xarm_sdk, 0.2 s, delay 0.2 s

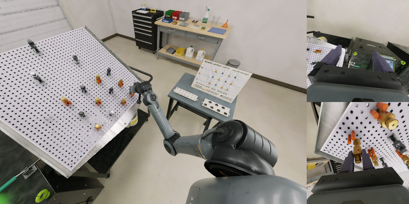R 615 -463 1046, 72 -22 -66, 52 80 30, 26. L 383 261 1338, 0 0 -100, 0 100 0, 94. Base. Head -60 52. Camera 198 -64 1611, 31 -53 -79, -86 -51 0
right.set_servo_cartesian([615.4, -462.6, 1046.1, 155.4, 43.8, 129.3])
right.set_gripper_position(238)
left.set_servo_cartesian([382.9, 261.4, 1338.1, 180.0, 0.0, 180.0])
left.set_gripper_position(850)
base.move(0.0, 0.0, 0.0)
head.move(-59.6, 52.3)

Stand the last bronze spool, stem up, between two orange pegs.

right.set_servo_cartesian([618.3, -463.7, 1041.4, 155.3, 43.9, 129.2])
right.set_gripper_position(0)
left.set_servo_cartesian([383.1, 261.2, 1338.3, 180.0, 0.0, 180.0])
base.move(-0.2, 0.0, 0.0)
head.move(-59.5, 52.3)
